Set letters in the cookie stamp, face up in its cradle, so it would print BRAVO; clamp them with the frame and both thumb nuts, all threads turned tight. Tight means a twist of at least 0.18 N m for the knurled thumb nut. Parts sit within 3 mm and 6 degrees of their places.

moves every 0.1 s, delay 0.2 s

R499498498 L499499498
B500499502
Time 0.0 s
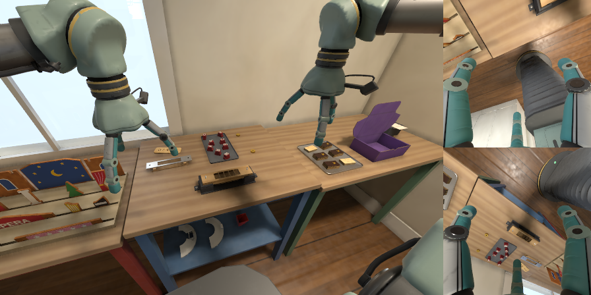C535 R560553353500600500408500460142t500418647i571541647m429541647e604499297 L452560322500600500592500540142t500582647i571459647m429459647e401513274 E477535

B498495508
B497490517
B495485527
B494480535
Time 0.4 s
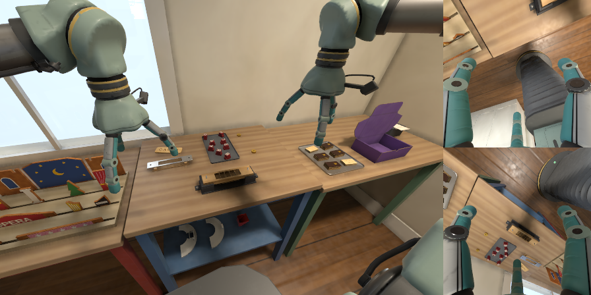C535 R560553353500600500408500460142t500418647i571541647m429541647e605499297 L451560322500600500591500541142t500582647i571459647m429459647e402513274 E477535

R502500499 B492475543
B492470551
B491466559
B490462566
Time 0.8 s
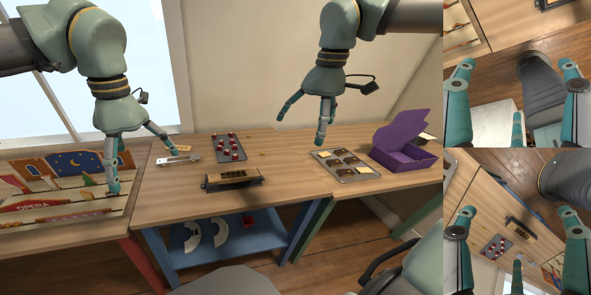C535 R560552355500600500408500460142t500418647i571541647m429541647e605498298 L452559324500600500591500541142t500582647i571459647m429459647e402512277 E477535

B489459572
B488455577
B488453581
B487450585
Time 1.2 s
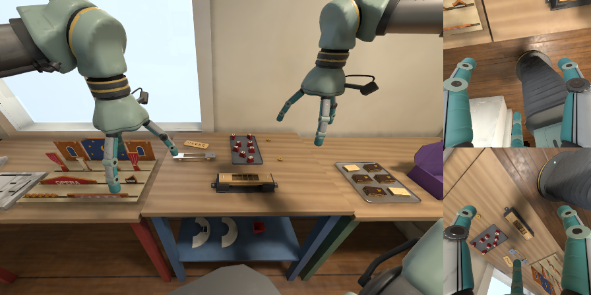C536 R558556353500600500409500459142t500418647i571541647m429541647e603502295 L450563320500600500591500542142t500582647i571459647m429459647e400516274 E477535

B487449587
B487448589
L500499499 B487448590
B487447591
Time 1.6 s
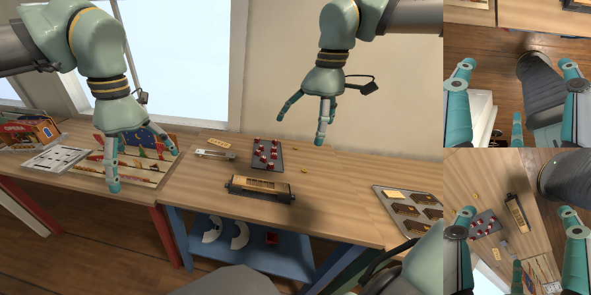C536 R562555352500600500408500460142t500418647i571541647m429541647e606501294 L453562321500600500591500540142t500582647i571459647m429459647e402515275 E477535

B487447590
R499498498 B487449588
B487451585
B488453582
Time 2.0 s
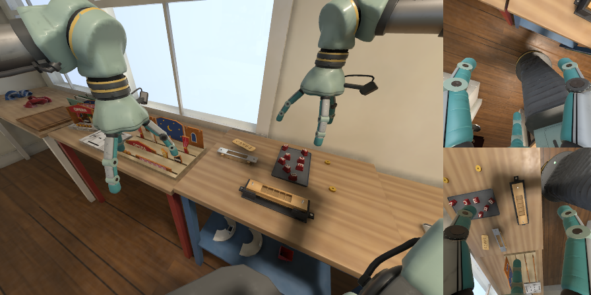C535 R559554355500600500409500459142t500418647i571541647m429541647e604500297 L451561322500600500591500542142t500582647i571459647m429459647e401514276 E477535

B489455577
B489458572
B490462565
B491466559
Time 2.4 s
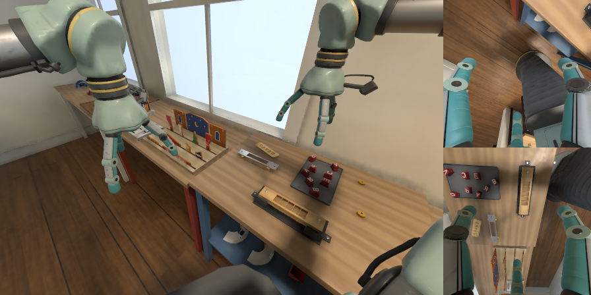C535 R558554356500600500409500458142t500418647i571541647m429541647e603500300 L451561323500600500591500542142t500582647i571459647m429459647e401514276 E477535

B492471551
B492475544
B493480535
B495485527
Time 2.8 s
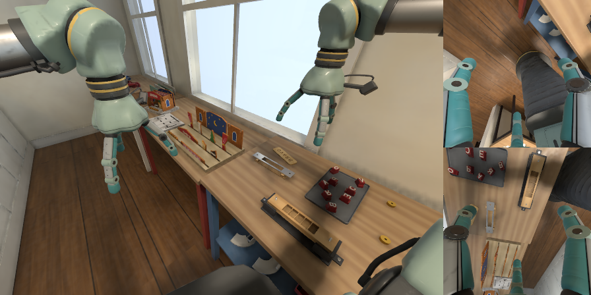C536 R564551352500600500408500460142t500418647i571541647m429541647e608496295 L456558321500600500592500540142t500582647i571459647m429459647e405511274 E477535

B497490517
B499495508
hold
hold
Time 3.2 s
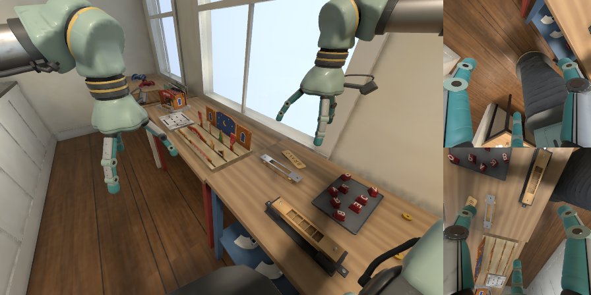C535 R560550351500600500407500463142t500418647i571541647m429541647e603496294 L451557323500600500593500538142t500582647i571459647m429459647e399510276 E477535

hold
hold
hold
hold
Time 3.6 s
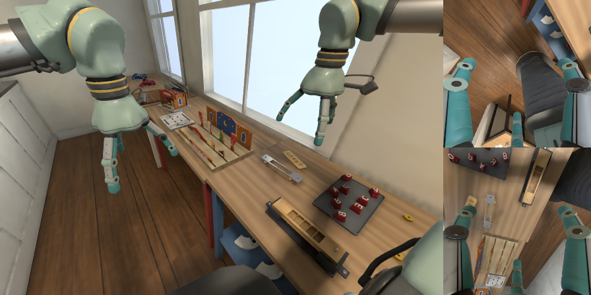C535 R561550350500600500407500463142t500418647i571541647m429541647e603496294 L451557323500600500593500537142t500582647i571459647m429459647e400510276 E477535

hold
hold
hold
E495501
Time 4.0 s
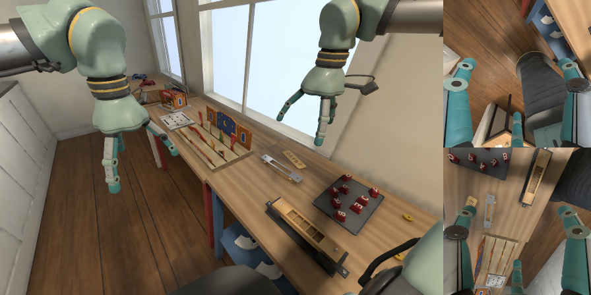C535 R561550350500600500407500463142t500418647i571541647m429541647e603496294 L451557323500600500593500537142t500582647i571459647m429459647e400510276 E477535

E474503
E442506
E407509
E383512
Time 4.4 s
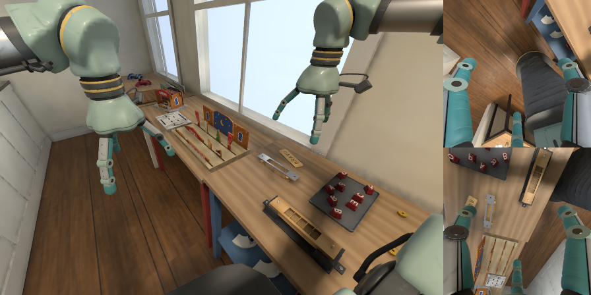C535 R558550352500600500408500461142t500418647i571541647m429541647e602496296 L450557322500600500592500539142t500582647i571459647m429459647e399510274 E475536

E377513
E392511
E424508
hold
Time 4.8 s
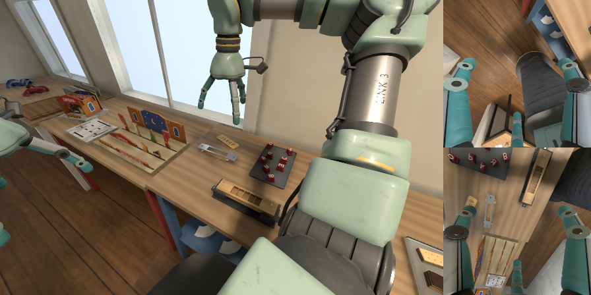C538 R504553367500600500430500428142t500418647i571541647m429541647e566498333 L416560297500600500569500572142t500582647i571459647m429459647e388513234 E449538

hold
hold
hold
hold
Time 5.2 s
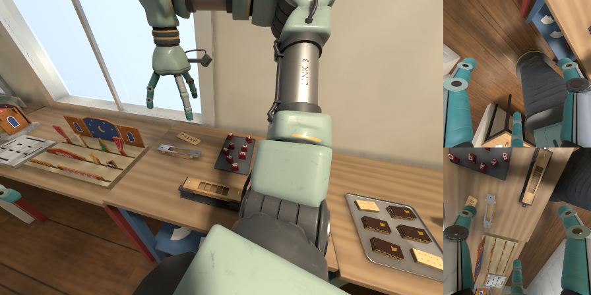C540 R469552364500600500452500412142t500418647i571541647m429541647e538498348 L403559273500600500547500588142t500582647i571459647m429459647e393512204 E438539

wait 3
R503498500
R506497502501501500500
R510496505501502501500
R514496507501503501500
R518495509501504501500
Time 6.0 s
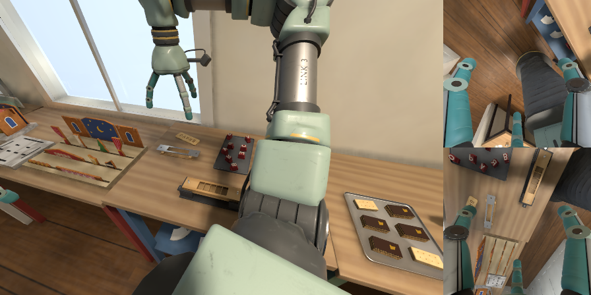C540 R469552364500600500453500412142t500418647i571541647m429541647e538498348 L403559272500600500547500588142t500582647i571459647m429459647e393512203 E438539

R522495511502504501500
R526494513502505501500
R530495515502506501500
R534495516502507501500
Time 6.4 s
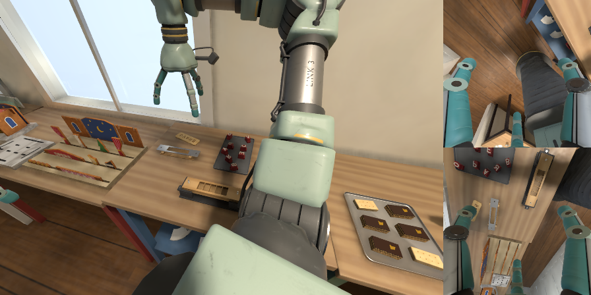C540 R474551368499600501449500414142t500418647i571541647m429541647e542499348 L403559272500600500547500588142t500582647i571459647m429459647e393512203 E438539

R538497517502507501500
R540499518501507501500
R542501518501508502500
R544504517500508502500
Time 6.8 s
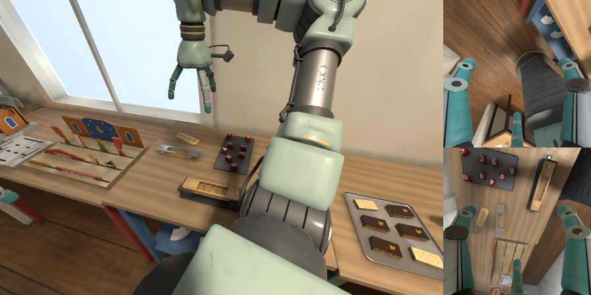C540 R484550373497600503443501418142t500418647i571541647m429541647e550502347 L403559272500600500547500588142t500582647i571459647m429459647e393512203 E438539

R545507516500508502500
R545511515499507502500e531523498
R544514513498507502500e530527500
R542518512497506502500e528531501
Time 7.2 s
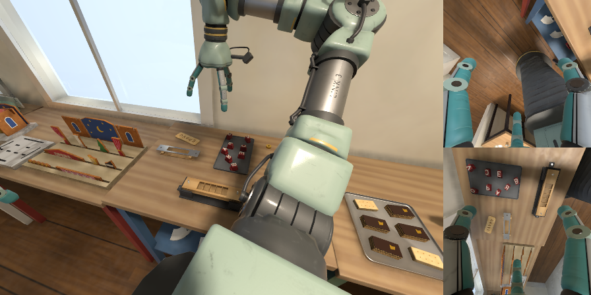C540 R497552379495600503437499423142t500418647i571541647m429541647e561507345 L403559272500600500547500588142t500582647i571459647m429459647e393512203 E438539

R539522510497506502500e526533502
R535525508496505501500e523535503
R531528507496504501500e519537505
R526530505495502501500e515539507
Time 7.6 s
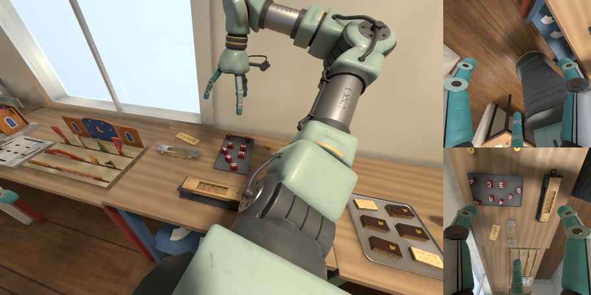C540 R510558383492600501432495427142t500418647i571541647m429541647e570515345 L402559272500600500547500588142t500582647i571459647m429459647e393512203 E438539

R520532504495501502500e512540508
R514532502495500502500e508540509
R508532501495499501500e503540511
R503531500495497501500e498539513
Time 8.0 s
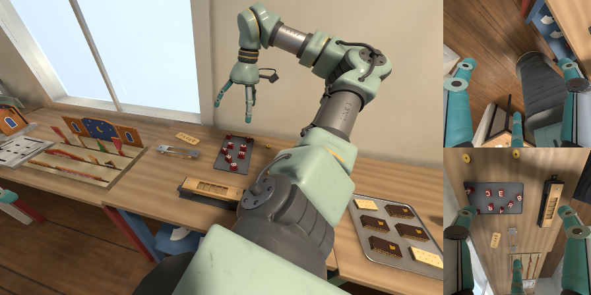C540 R517567385490599496430490429142t500418647i571541647m429541647e576527346 L402559272500600500547500588142t500582647i571459647m429459647e393512203 E438539

R498529500496496501500e494537514
R493526500496495500500e491534514
R489524499497494500500e487531515
R485521499498494499500e485528515
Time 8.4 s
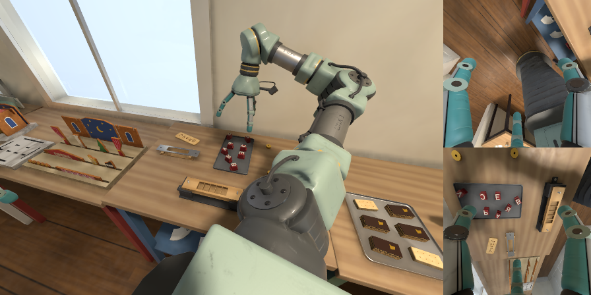C539 R517576385489599490432485428142t500418647i571541647m429541647e576539348 L401559272500600500547500588142t500582647i571459647m429459647e391512203 E438539

R482517499499493499500e481524516
R480513499500493499500e479521517
R479509499500493499500e479518516
R478506499501493499500e478513515
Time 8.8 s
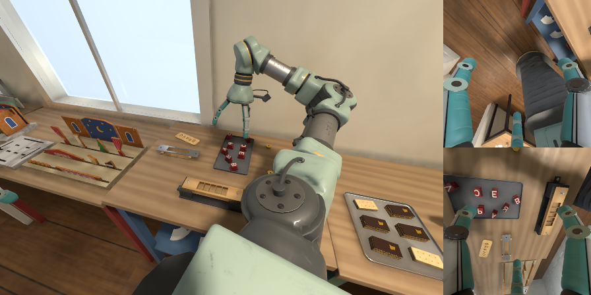C539 R513583385490599487437484424142t500418647i571541647m429541647e573548352 L401559272500600500547500588142t500582647i571459647m429459647e391512203 E438539

R478502500502493498500e478508514
R479499500503493498500e478505513
R480496500504493498500e478502512
R481494501504494498500e480501511
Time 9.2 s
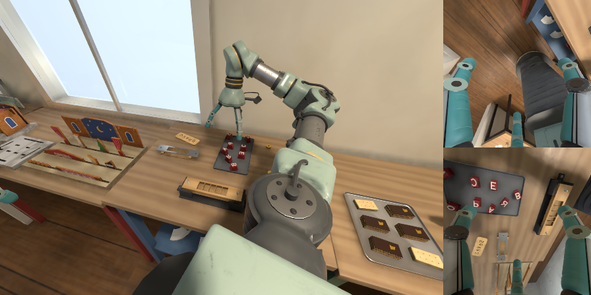C539 R506586385492599487442485420142t500418647i571541647m429541647e567552356 L401559272500600500547500588142t500582647i571459647m429459647e391512203 E438539

R483492501504495498500
R484491501504495498500
R486490501505496498500
R487490500505496498500
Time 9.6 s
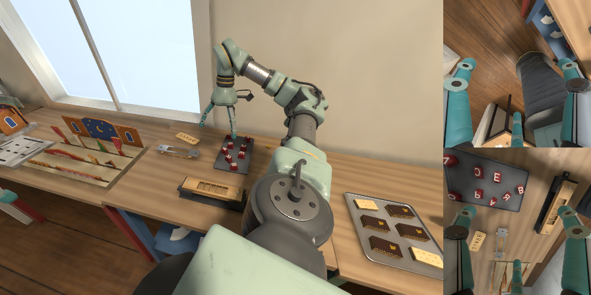C539 R500584386495599491447490416142t500418647i571541647m429541647e561552360 L401559272500600500547500588142t500582647i571459647m429459647e391512203 E438539

R489489500505497498500e485495505
R491489500504497498500e486495505
R493490500504498498500e488494504
R495491501503498499500e492492503 Le500500502
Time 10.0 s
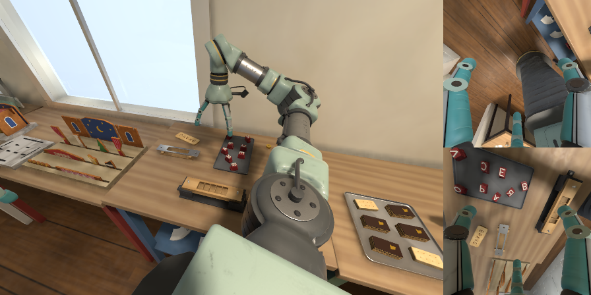C539 R496582387498600496450495413142t500418647i571541647m429541647e557552362 L401559272500600500547500588142t500582647i571459647m429459647e391512203 E438539

R496492500503499499500e492493502
R497493500502499499500e494494501
R498494500e494495501
Re496496501
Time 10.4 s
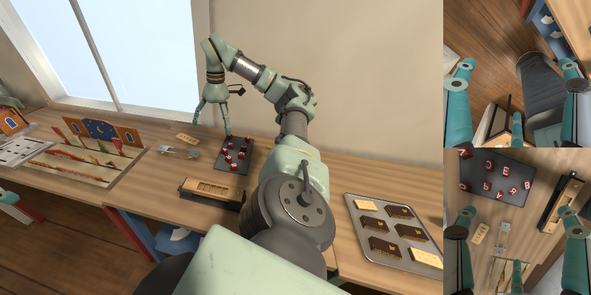C539 R495581386499600499452499412142t500418647i571541647m429541647e555552361 L402561270500600500547500588142t500582647i571459647m429459647e392513201 E438539

R500497499
hold
hold
hold
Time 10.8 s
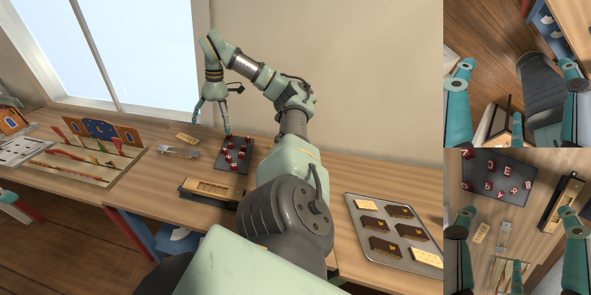C539 R494579388500600499452500412142t500418647i571541647m429541647e553549363 L401559272500600500547500588142t500582647i571459647m429459647e391512203 E438539

hold
hold
R501497498
R501496497
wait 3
R501498498
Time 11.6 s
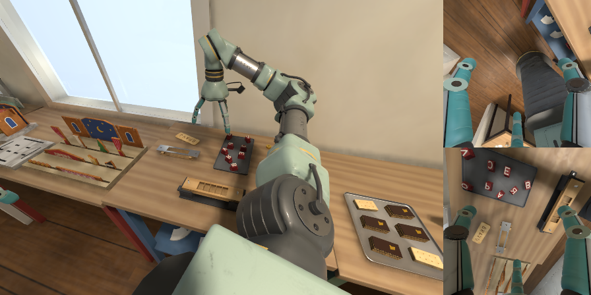C539 R495580386500600499452500412142t500418647i571541647m429541647e554550361 L402560270500600500547500588142t500582647i571459647m429459647e392513201 E438539

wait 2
R506503504t500507500i494496500m506496500
R511508510t500512500i490494500m510494500
R519516519t500511500i490494500m510494500
R525522526t500509499i491495499m509495499
R530527533501500500500t500506500i491495500m509495500
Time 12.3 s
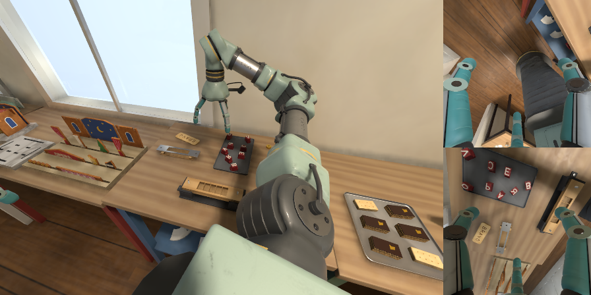C539 R495578387500600500452500412134t500425647i565537647m435537647e554548361 L401558270500600500547500588142t500582647i571459647m429459647e391511201 E438539

R532529535t500505500i490495500m510495500
R531528534t500505500i490494500m510494500
R528525530t500507500i490494500m510494500
R522520523t500508500i490494500m510494500
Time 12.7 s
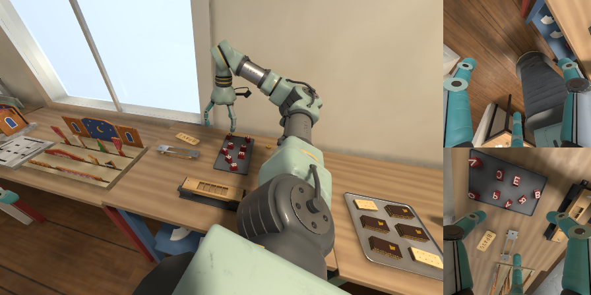C539 R504589396500600499452500412109t500435647i553531647m447531647e559554360 L402560270500600500547500588142t500582647i571459647m429459647e392513201 E438539

R517514517t500508500i490494500m510494500
R511508510t500508500i490494500m510494500
Rt500509500i490494500m510494500
Rt500509500i489494500m511494500
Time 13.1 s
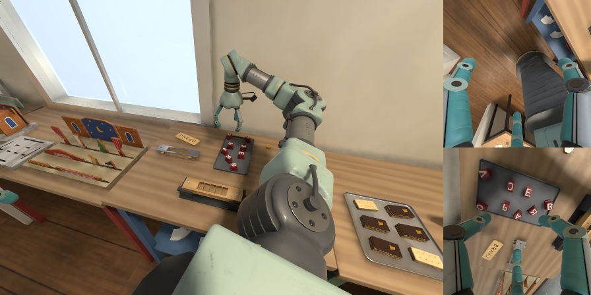C539 R511596405500600500453500412085t500444647i541524647m459524647e561555358 L402560270500600500547500588142t500582647i571459647m429459647e392513201 E438539

Rt500511500i495497500m505497500
Rt500512500i495497500m505497500
Rt500512500
Rt500502499i495497499m505497499
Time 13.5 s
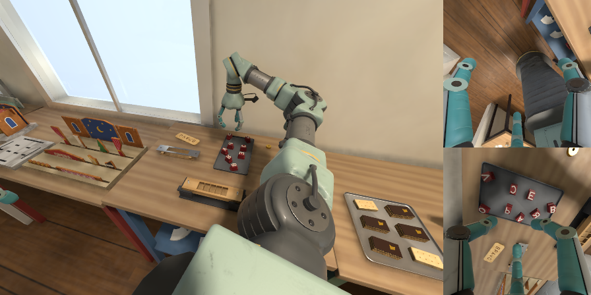C539 R513597406500600500452500412060t500455647i530517647m470517647e562556358 L402560270500600500547500588142t500582647i571459647m429459647e392513201 E438539

Rt500504498i492495497m508495497
R500499500t500502499i499499499m502499499
R500505505t500506500i497498499m503498499
R499513513t500506499i497499499m503499499
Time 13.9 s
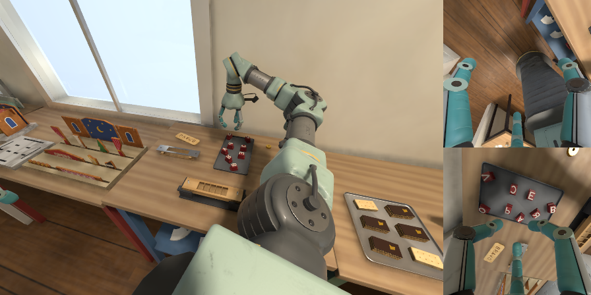C539 R513597406500600500452500412046t500464646i525514646m475514646e562556358 L402560270500600500547500588142t500582647i571459647m429459647e392513201 E438539

R498524524500501500500t500498501i503502501m497502501
R497533535t500499501i505503502m495503502
R496540542501502501500
R496544546501502501500
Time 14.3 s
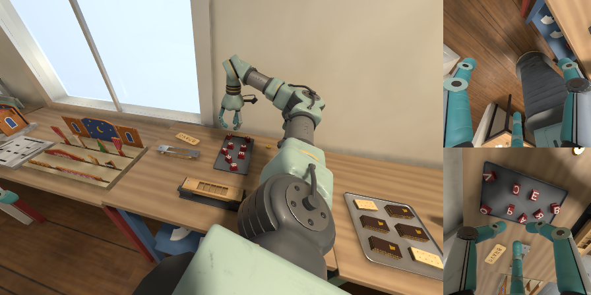C539 R512598409500600500452500412038t500470645i522513645m478513645e559553359 L401558270500600500547500588142t500582647i571459647m429459647e391511201 E438539

R497542543
R497537539501502500500
R498529531e452502512 Le501501503
R498522523
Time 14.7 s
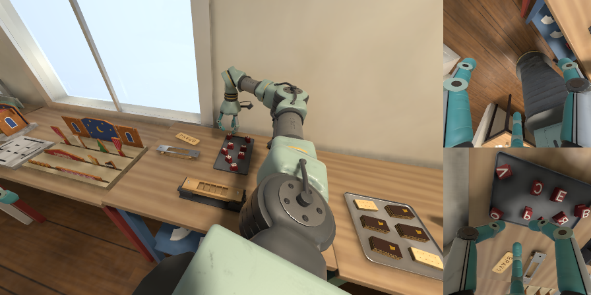C539 R511614423500600499451499413047t500469646i527516647m473516647e549554363 L402560270500600500547500588142t500582647i571459647m429459647e392513201 E438539

R499513514
hold
hold
hold
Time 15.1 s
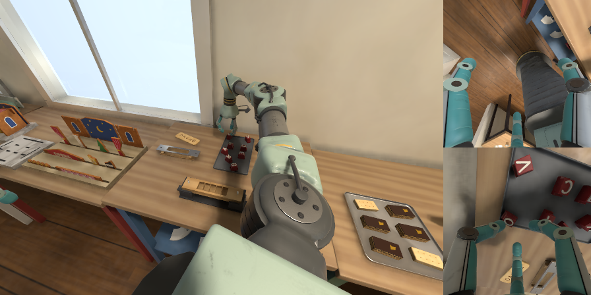C539 R510621433500600499450499414047t500469646i527516647m473516647e536554368 L401559272500600500547500588142t500582647i571459647m429459647e391512202 E438539

hold
hold
hold
hold
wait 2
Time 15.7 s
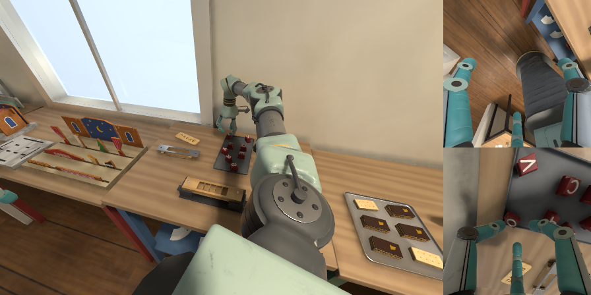C539 R509622434500600500450500414047t500469646i527516647m473516647e535554368 L401559272500600500547500588142t500582647i571459647m429459647e391512203 E438539

R501497497
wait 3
Rt500496500i498499500m502499500
hold
Rt500496500
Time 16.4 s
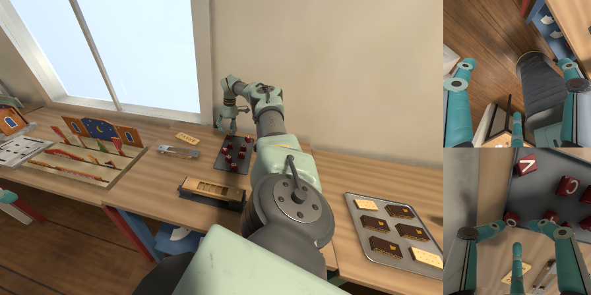C539 R510622434500600500450500414047t500469646i527516647m473516647e535554368 L401559272500600500547500588142t500582647i571459647m429459647e391512203 E438539

Rt500496500i498499500m502499500
Rt500496500
hold
Ri498499500m502499500
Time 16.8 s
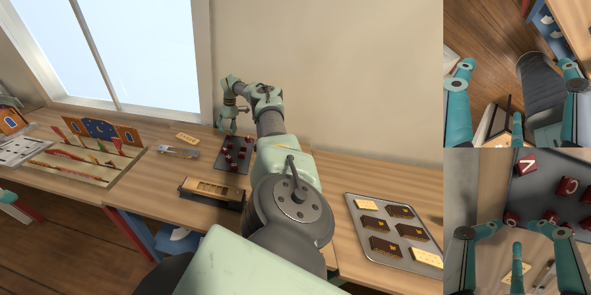C539 R510622434500600500450500414047t500464647i525515647m475515647e535554368 L401559272500600500547500588142t500582647i571459647m429459647e391512203 E438539

hold
hold
Ri498499500m502499500
hold
hold
Ri498499500m502499500
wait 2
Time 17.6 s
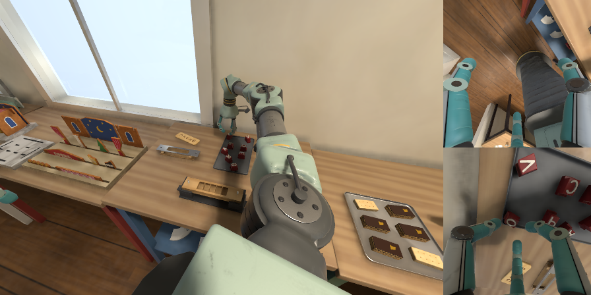C539 R510622434500600500450500414043t500461647i521512647m479512647e535554368 L401559272500600500547500588142t500582647i571459647m429459647e391512203 E438539

Ri498499500m502499500
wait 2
Ri498499500m502499500
hold
Rm502499500
Ri498499500m502499500
Ri498499500m502499500
R500499498500501500500i498499500m502499500
R500504498500502500500i498499500
R500509498500504500500
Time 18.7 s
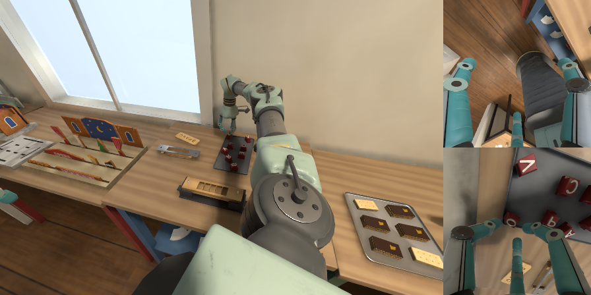C539 R510622434500600500450500414035t500461646i516510647m484509647e535554368 L401559272500600500547500588142t500582647i571459647m429459647e391512203 E438539

R500514497500505500500
R500516498501505500500
R500516497501504500500
R500515498
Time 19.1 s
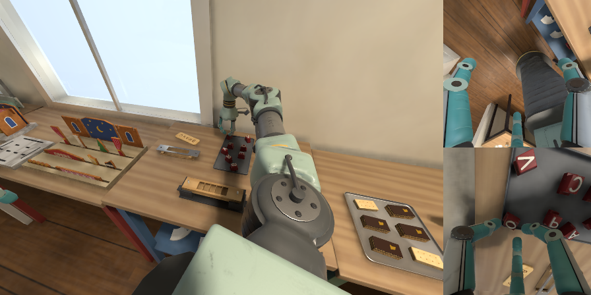C539 R509625434500600500446500416034t500461646i515509647m485509647e534555368 L401559272500600500547500588142t500582647i571459647m429459647e391512203 E438539

R501510497
R501505498
hold
R501499498
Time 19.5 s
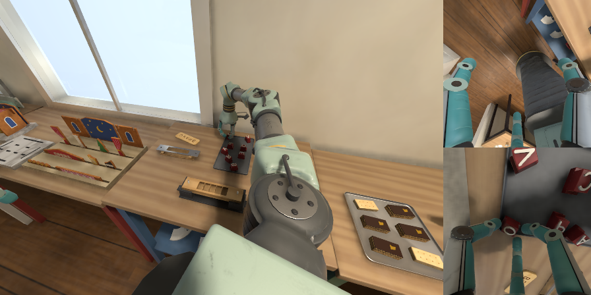C539 R509630434500600500444500417033t500461646i515509647m485509647e534557368 L401559272500600500547500588142t500582647i571459647m429459647e391512203 E438539

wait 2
Rt500502501i498499500m502499500
hold
Rt500502501i498499500m502499500
Rt500504500i497498499m503498499
Rt500504500i497498499
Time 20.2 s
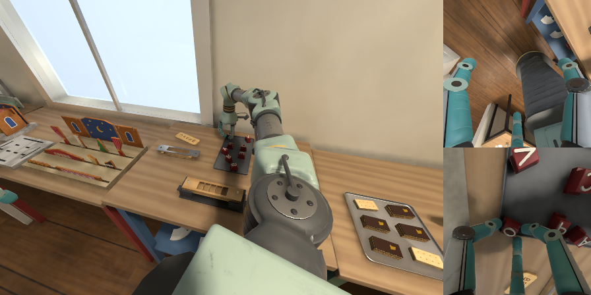C539 R509630434500600501444500417030t500463647i514508647m486508647e534557368 L401559272500600500547500588142t500582647i571459647m429459647e391512203 E438539

Rt500504500i497498499m503498499
Rt500504500i497498499m503498499
Rt500504500i497498499
Rt500505499i497498499m503498499
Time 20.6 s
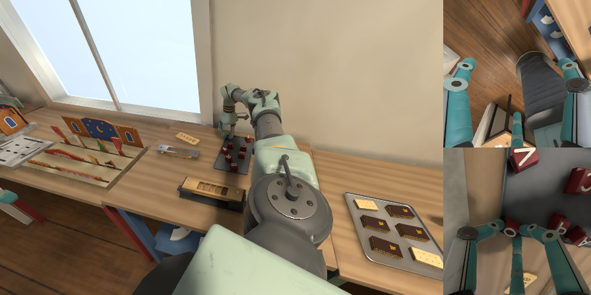C539 R509630434500600501444500417023t500467648i511506646m489506646e534557368 L401559272500600500547500588142t500582647i571459647m429459647e391512203 E438539

Rt500506499
Rt500507498
hold
Rt500507498m501498500
